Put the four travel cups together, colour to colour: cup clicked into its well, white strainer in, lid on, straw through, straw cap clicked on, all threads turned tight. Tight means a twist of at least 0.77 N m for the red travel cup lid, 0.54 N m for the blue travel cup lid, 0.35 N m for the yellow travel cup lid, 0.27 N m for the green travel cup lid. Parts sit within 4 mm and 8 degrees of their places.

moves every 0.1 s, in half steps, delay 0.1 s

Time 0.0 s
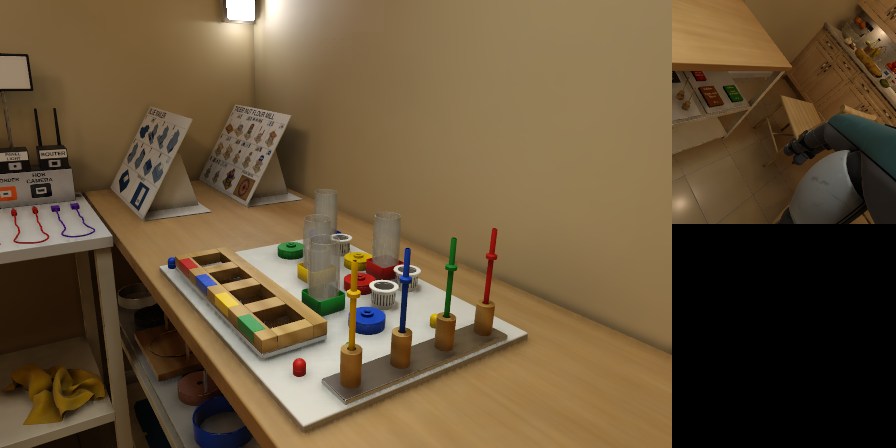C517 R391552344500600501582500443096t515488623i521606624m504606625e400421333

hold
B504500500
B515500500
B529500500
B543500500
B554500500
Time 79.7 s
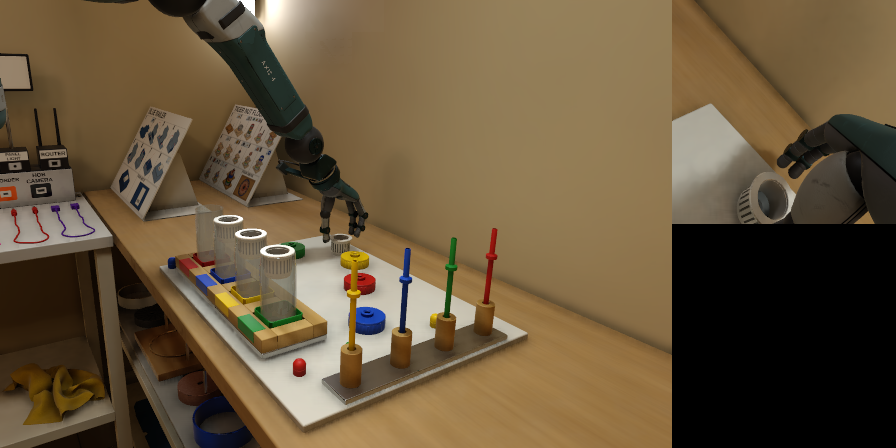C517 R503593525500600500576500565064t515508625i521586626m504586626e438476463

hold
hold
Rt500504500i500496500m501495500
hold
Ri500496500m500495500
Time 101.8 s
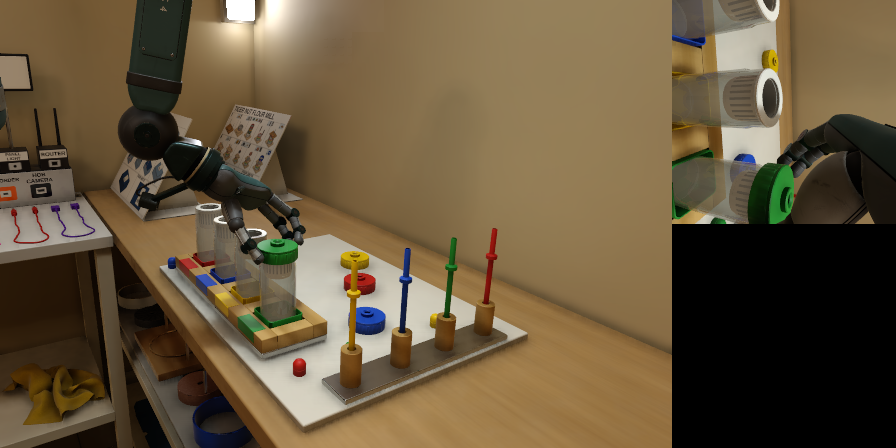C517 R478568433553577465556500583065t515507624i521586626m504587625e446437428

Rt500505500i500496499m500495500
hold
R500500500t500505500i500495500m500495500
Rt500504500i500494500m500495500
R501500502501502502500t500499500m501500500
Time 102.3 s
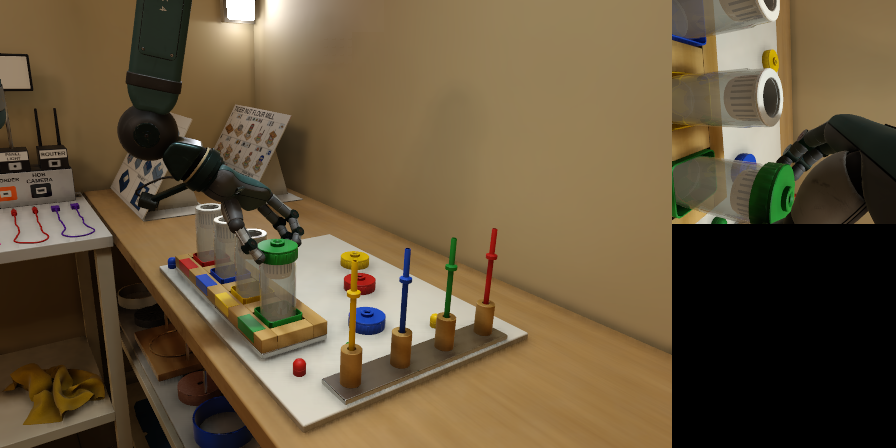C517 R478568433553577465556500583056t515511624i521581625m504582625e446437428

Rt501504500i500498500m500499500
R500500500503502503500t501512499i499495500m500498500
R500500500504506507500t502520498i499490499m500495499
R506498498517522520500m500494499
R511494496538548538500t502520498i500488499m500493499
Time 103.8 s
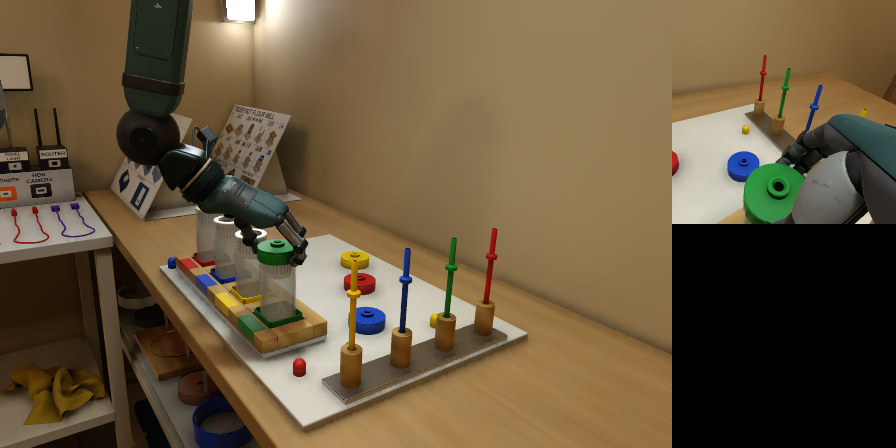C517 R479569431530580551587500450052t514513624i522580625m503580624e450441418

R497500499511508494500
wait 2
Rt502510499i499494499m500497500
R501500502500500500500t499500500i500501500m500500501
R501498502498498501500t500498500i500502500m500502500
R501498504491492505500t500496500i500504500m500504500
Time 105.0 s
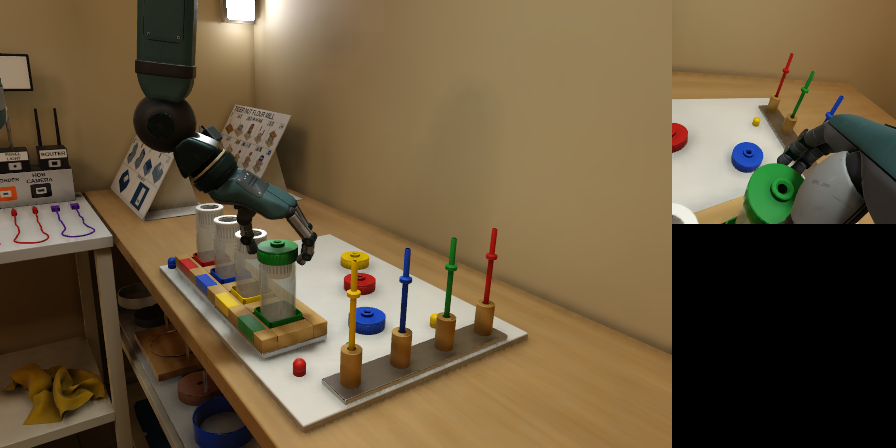C517 R479569432504597522599499488065t515506624i522587625m504587625e442430420

R498500511434408491500i499500500
R493502511436408479500
R489502510439410468500
R487506506440416455500
R485508505444428447500
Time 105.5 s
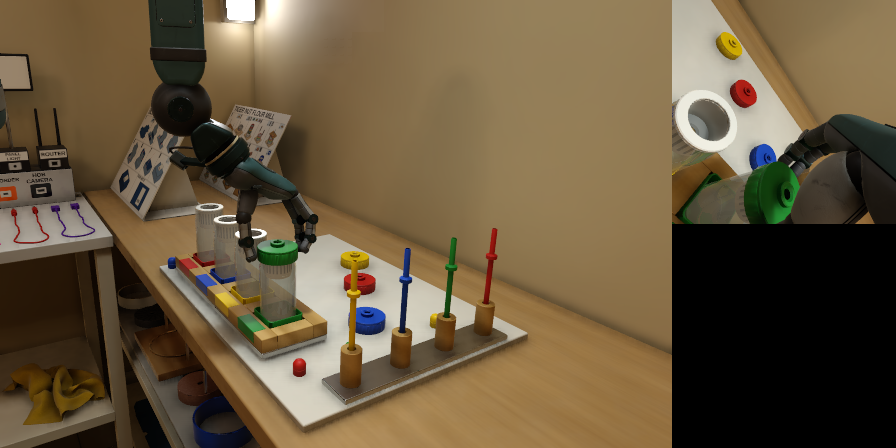C517 R478568433525593472576499565065t515507624i521587625m504587626e443432426

R490506501464456462500
hold
hold
hold
R500500500t500505500i500495500m500495500
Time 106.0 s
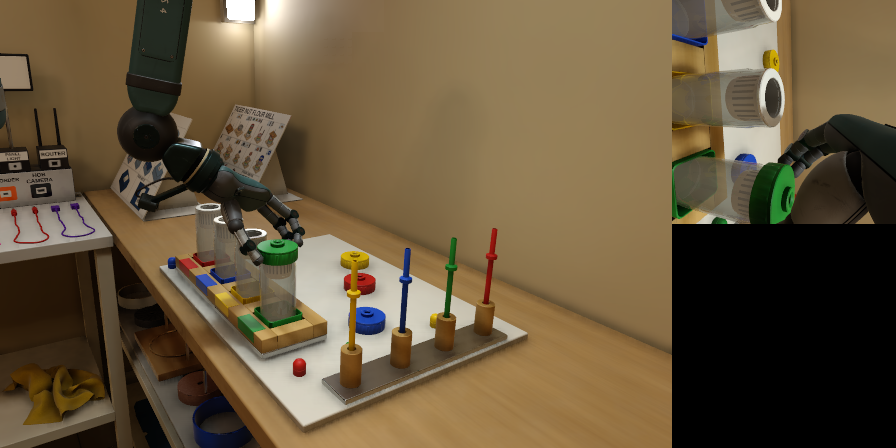C517 R478569432553577465556500583065t515507624i521587625m504587626e446438428

hold
R500500500501500502500t500505500i500495500m500495500
Rt500505500i500495500m500495500
R500500500501502502500t500501500i500499500m500499500
R500500500503502501500t500508500i500496500m500498499
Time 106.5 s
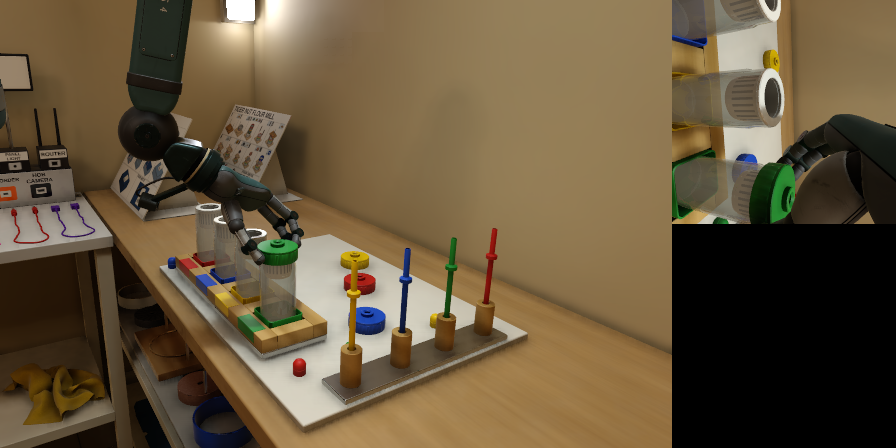C517 R478569433552578465556500583056t515511624i521581626m504581626e446437428

R500498500504504505500t501515499i500492499m500496499
R502498499510510511500t501519498i500488499m500494499
R508496497529534528500m500493499
R513494496546560543500t502519497i500487498m500492498
R515494495558578546500t503519497
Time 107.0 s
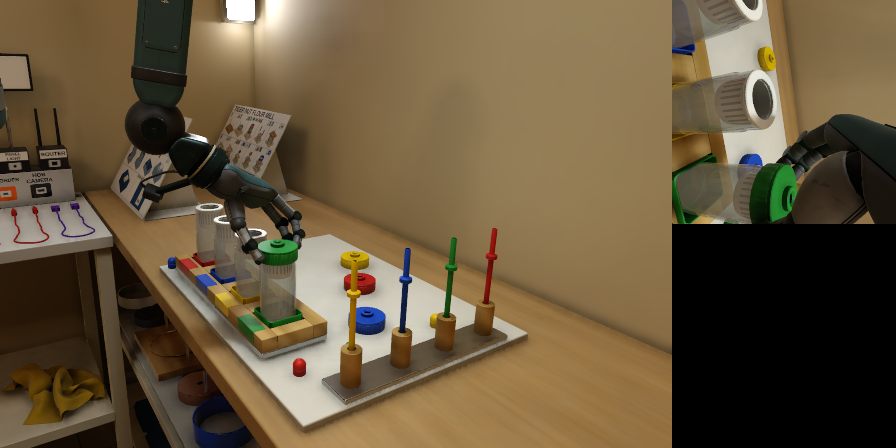C517 R478569433534589469570499572053t514513624i521581626m504581625e442431425

R512496492561586536500
R508498491563590523500
R503500491564590514500
R499502490566590503500
R496504489569586491500
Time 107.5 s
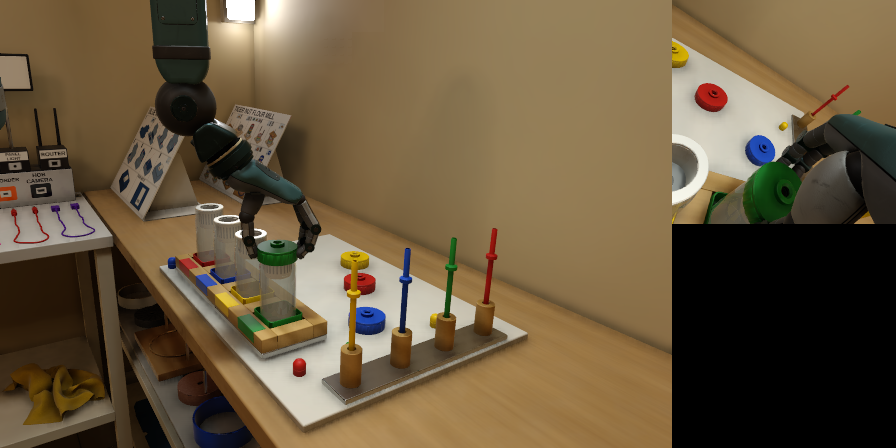C517 R479569432500599513600499501052t515513624i522580625m504580624e443430419

R492506490573580479500
R490508489573570471500
R491506492549542477500
R495502497520516489500
hold
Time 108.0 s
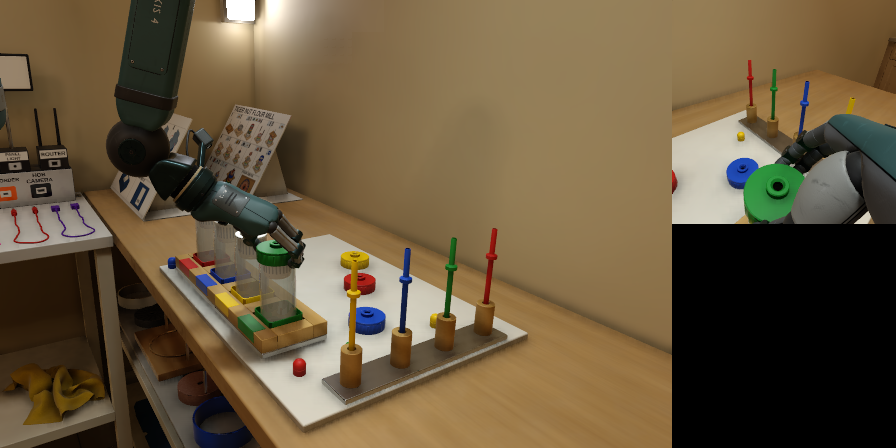C517 R479569431533578553585500447052t515513624i522579625m503580624e451443418

hold
Rt501515498i498491499m501495500
Rt500505500i499497500m500498500
R501502504498498501500t500499500i500501500m500501500
R501502504491492505500t500497500i501503500m500503500
R505498509465468516500t500495500i501505500m500505500
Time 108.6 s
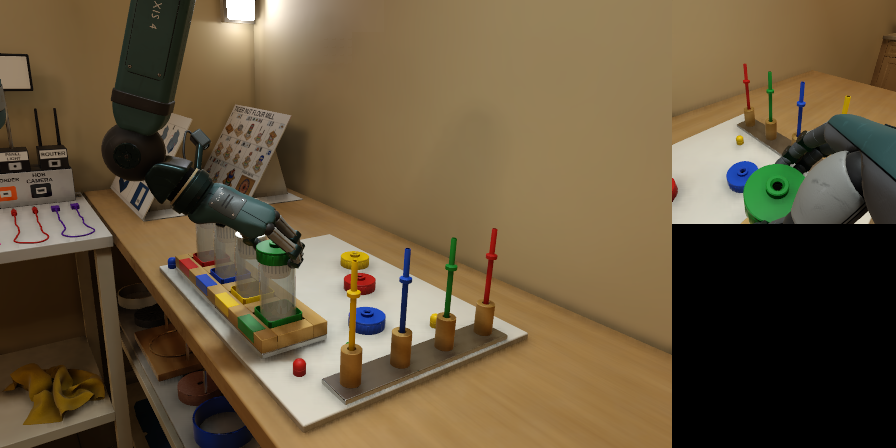C517 R479569431533578553585500448055t516511624i522581625m503581624e450442418

R508494512439442525500t499495500i500506500m500506501
R506492513427422522500i499504500m500503501
R504494511429414514500t500499500
R502496512431410502500i499500500
R498498513434408493500m501500500
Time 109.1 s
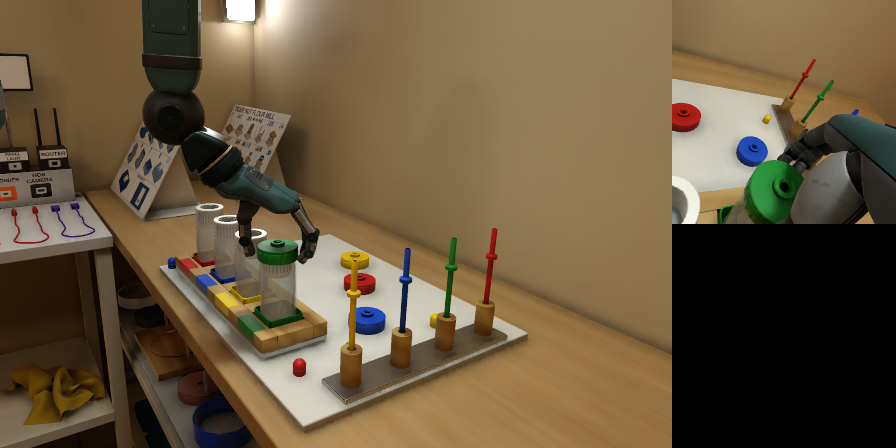C517 R479569432501599510600499505065t515506624i522587625m503586625e442429421

R493500511436408479500
R489504510439410468500
R487508506440418455500
R487508504444428447500
R490504501464456462500
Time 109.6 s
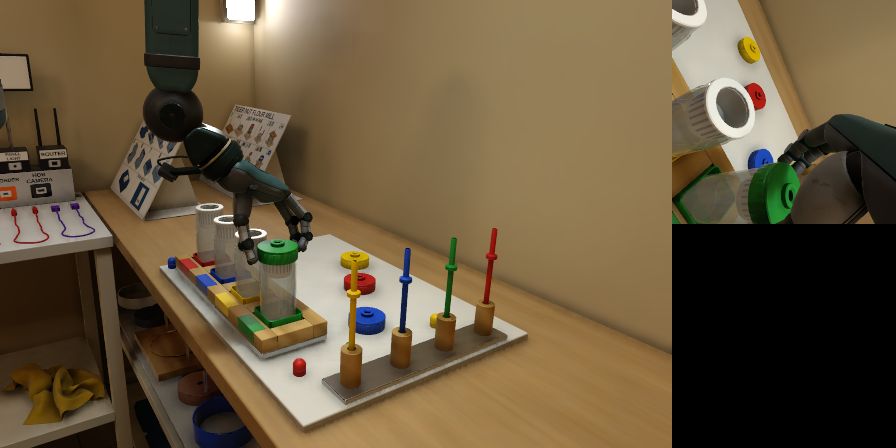C517 R478569432538586467566499575065t515507624i521587625m504586625e445435427

hold
hold
R500500500500500500500
hold
Rt500505500i500495500m500495500
hold
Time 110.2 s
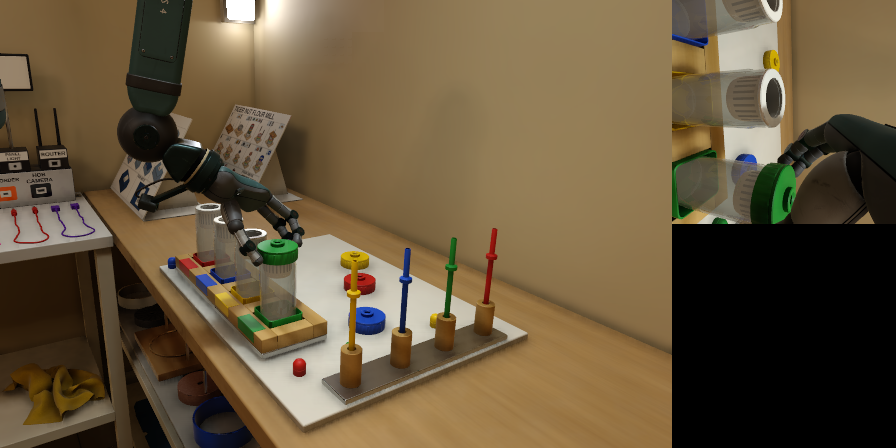C517 R478569433553577465555500583065t515507624i521587625m504586625e446438428

Rt500505500i500495500m500495500
R500500500501502502500t500504500i500495500m500495500
Rt500499500i500495500
Rt500504500i500498500m499500500
R500500500501502502500t500512499i500495499m500499500
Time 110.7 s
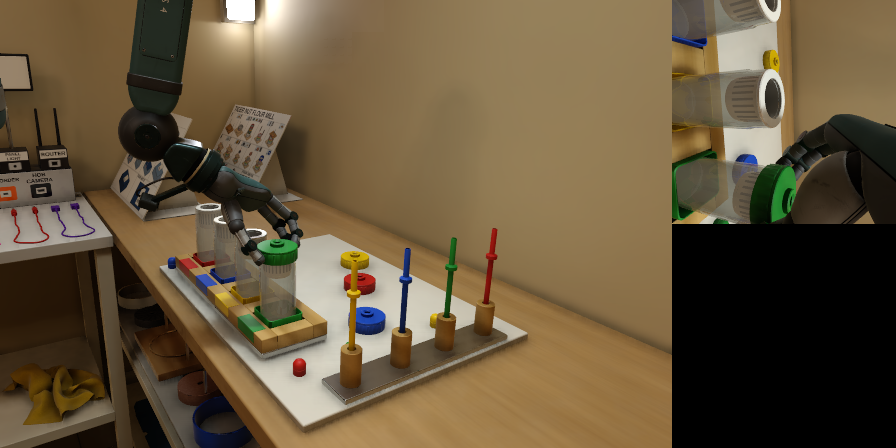C517 R478569433552578465556500583055t515510624i521580626m504580625e446438428

R500500500504504505500t501520498i500491499m500497500
R502498499510512511500t501519498i500489499m500495499
R508496497529534528500t501519497i499487498m500492498
R513496496546560543500i499486498m500491498
R513494496558578546500t503519497
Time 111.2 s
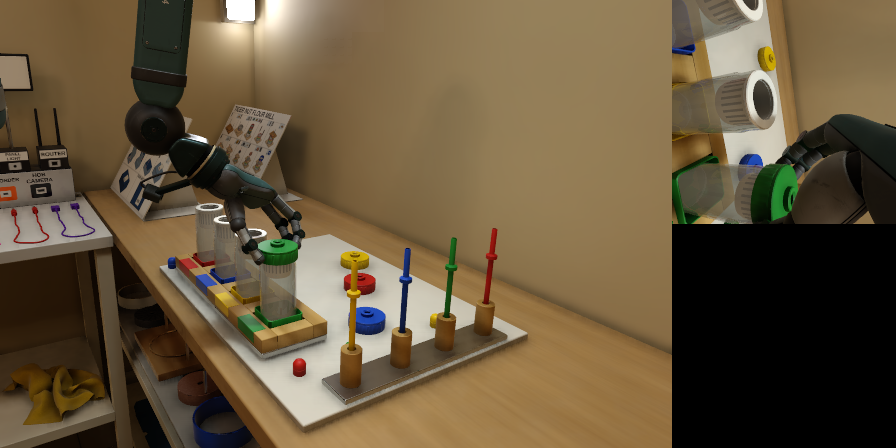C517 R478569433534589469570498572052t514513624i521580625m504581625e443431425

R511496494559586537500m500493499
R508498493561588526500
R505500490564590514500
R499502490566590503500
R496504489569588491500
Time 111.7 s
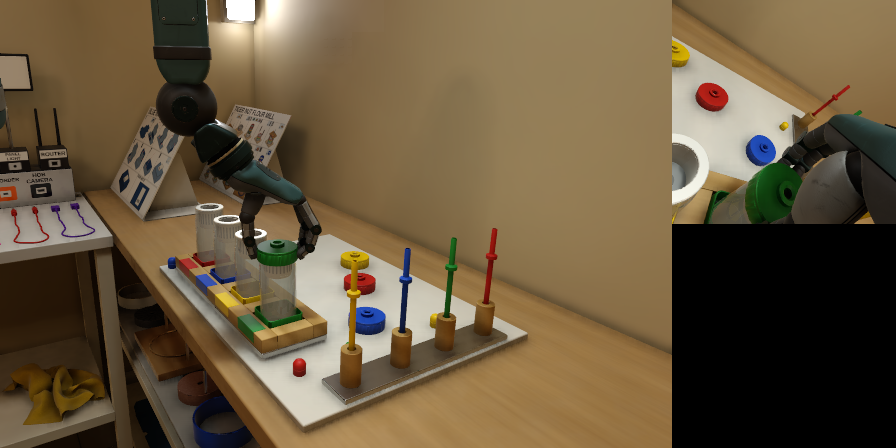C517 R479569432501599513600499502052t514513624i521579625m503580624e443430419

R493508492575580479500
R490510491573570471500
R492506494547542478500
R497502499520516489500
hold
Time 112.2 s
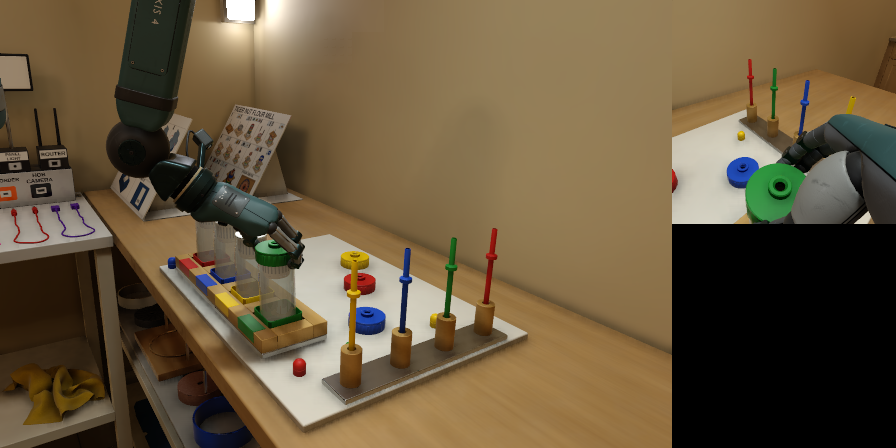C517 R479569431533578553585500447052t515513624i521579625m503580624e451443418

R499500503
Rt502515498i499491499m501495500
Rt501505500i500497500m500498500
Rt500499500i500501500m500501500
R501500502498498501500t500497500i500503500m500503500
R501500504491492505500t500495500i500505500m500505500
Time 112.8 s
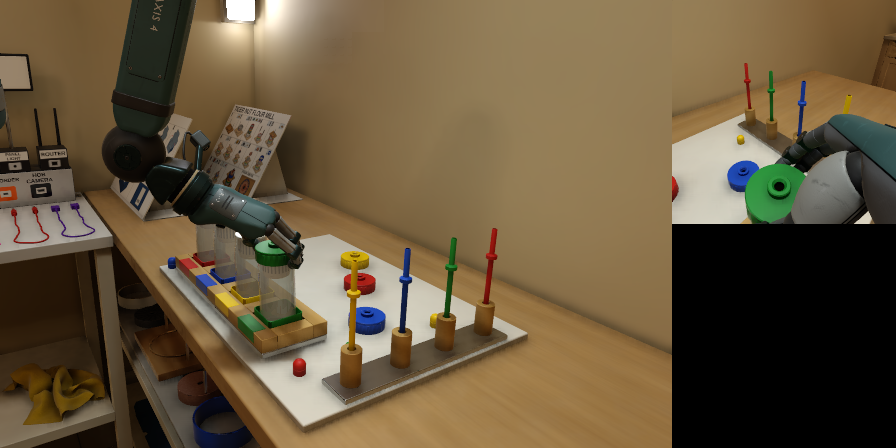C517 R479569431533578553585500448056t515511624i521581626m503582624e451443418

R506498506465470516500t500495500i500507500m500506501
R510494509439442527500t500497500i500505500m500503501
R508490512427424522500i500502500
R504492511429414514500
R500496513431410502500m501500500
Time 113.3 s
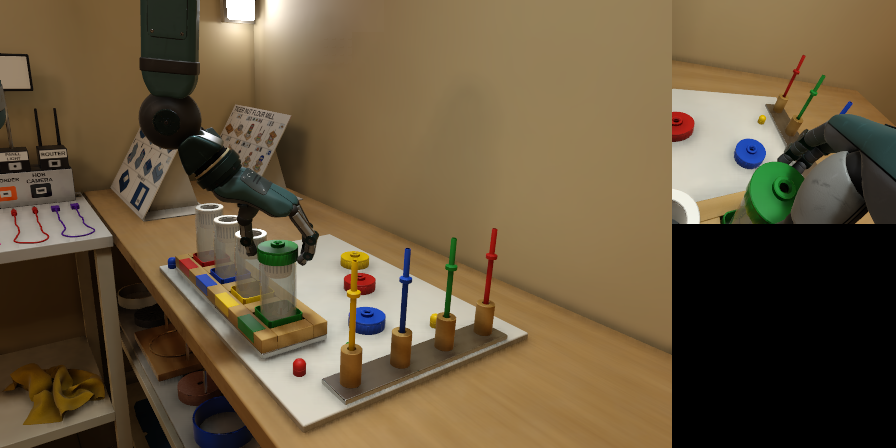C517 R479569432502599516600498497065t515507624i521587626m503586625e443430420

R496498514434408491500
R493500511436408479500
R491504510439410468500
R487506506440418455500
R485508505444428447500
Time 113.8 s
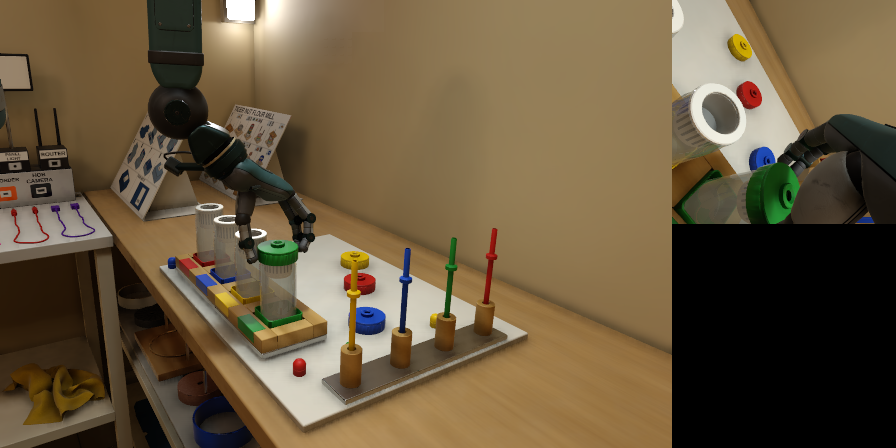C517 R478569433532590469571499571065t515507624i521587626m504587625e443432426

R490504501464456462500
hold
hold
R500500500500500500500
hold
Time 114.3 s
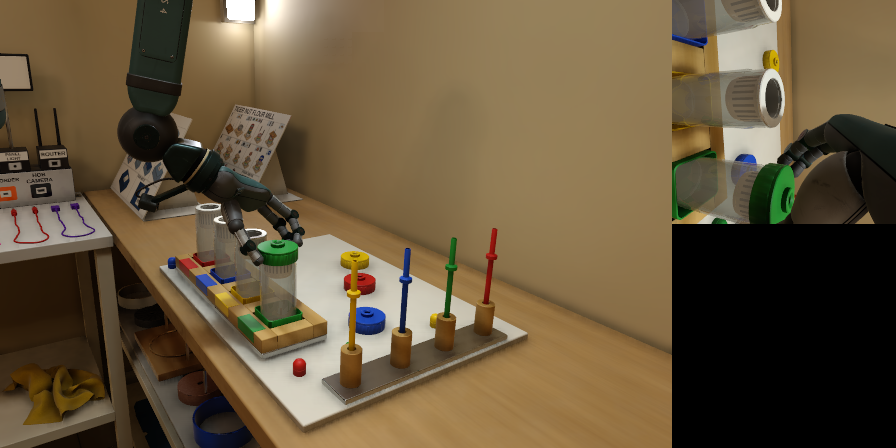C517 R478569433553577465555500583065t515507624i521587626m504587625e446438428

Rt500505500i500496500m500495500
hold
Rt500505500i500496500m500495500
R500500500501502502500t500504500i500496500m500495500
Rt500499500i500495500m500495500
R500500500501502502500t500499500m500501500
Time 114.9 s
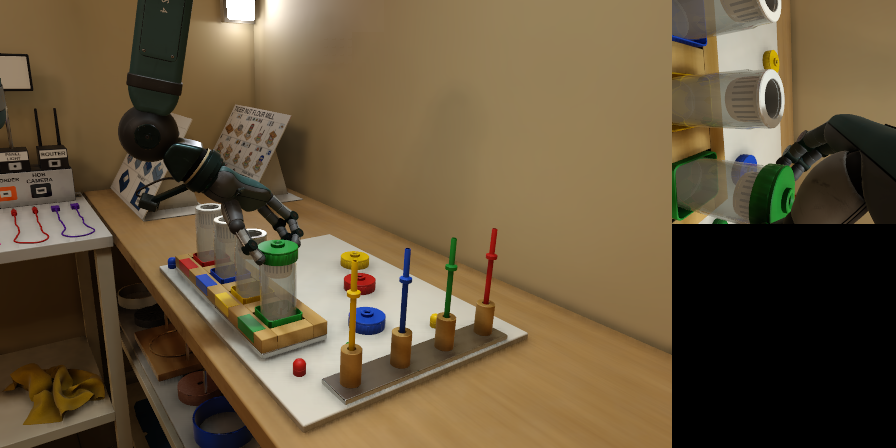C517 R478569433552578465556500583055t515510624i521581626m504580625e446438428

R500500500501502502500t500505500i500498500m499500500
R500500500504504505500t501513499i500496499m500498499
R502498499510510509500t501520498i499491499m500494499
R508496497527534529500t502519498i499489499
R513494496547560545500t502519497i499487498m500492499
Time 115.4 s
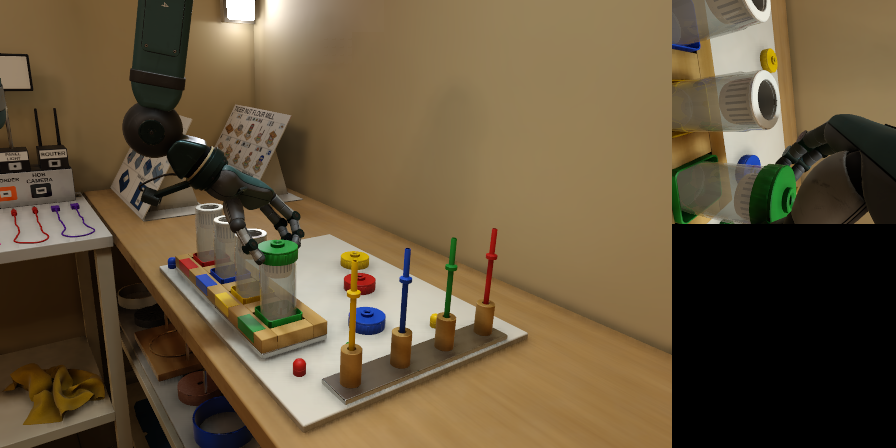C517 R478569433540585467565499576053t514513624i521580625m504581625e444434427

R513494494558578546500
R510496492561586536500
R508498491563590525500t503519497
R505500490564590514500
R501502489566590503500
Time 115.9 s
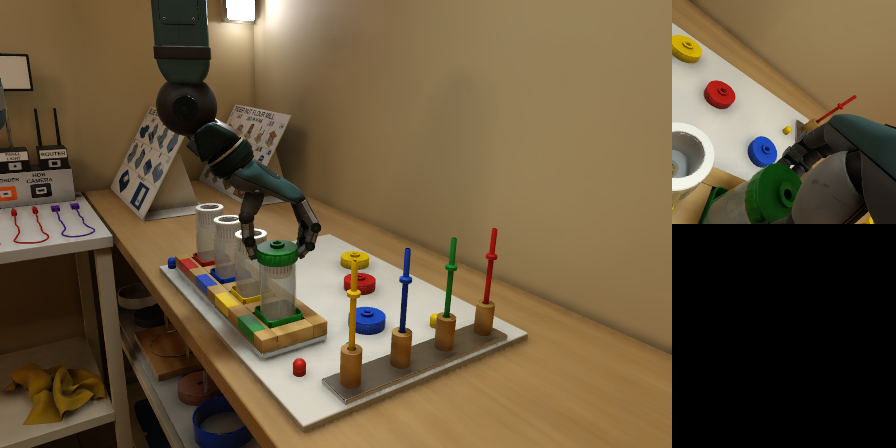C517 R479569432500600507600499510052t514513624i521579625m504580625e442429420

R496504489570588493500
R492508490573580479500
R489508491572570469500
R492506494549542477500
R497504499520516489500
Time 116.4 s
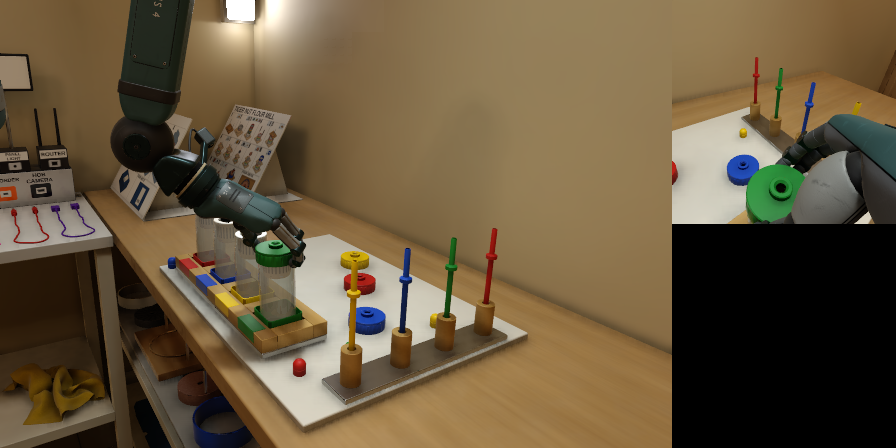C517 R479569431532579553585500448052t515513624i521579625m504580625e450443418

hold
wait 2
Rt502514498i500492499m500494499
Rt500505500i500497500m500498500
R501500502499498503500t500499500i500501500m500501500
R501500504491492505500t500497500i500503500m500503500
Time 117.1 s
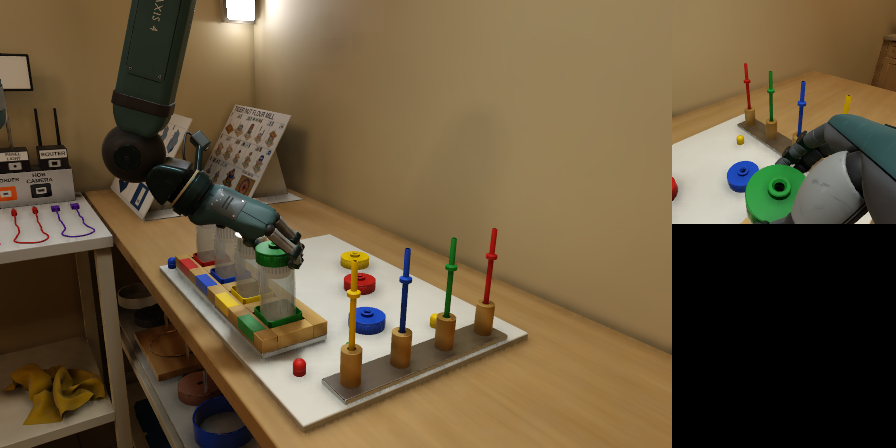C517 R479569431533578553585500447054t515512624i521580625m504581625e451443418

R505498509465470516500t500495500i500505500m500505500
R508494512439442525500t500495500i500507500m500506501
R508490512427424522500t500497500i500505500m500503501
R504492511429414514500i500502500
R502496512431410502500
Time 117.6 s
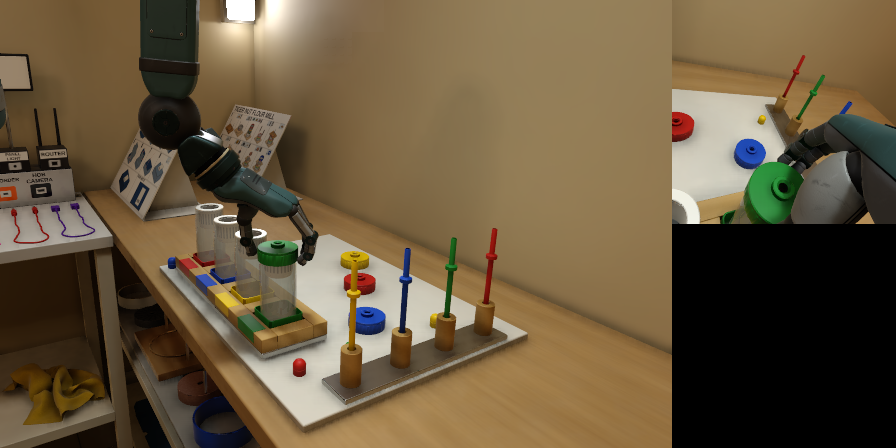C517 R479569432502599516600498497065t515507624i522587625m504587625e443430420

R498500511434408491500
R493502511436408479500
R489504510439410468500
R487506506440418455500
R485508505444428447500
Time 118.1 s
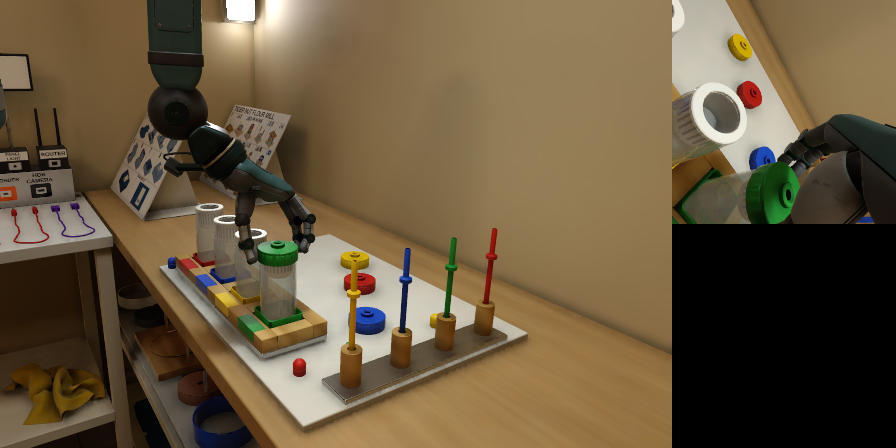C517 R478569433532590469571499570065t515507624i521587625m504586625e443432426

R490504501464456462500
R496502501
R500500500497498497500
hold
hold
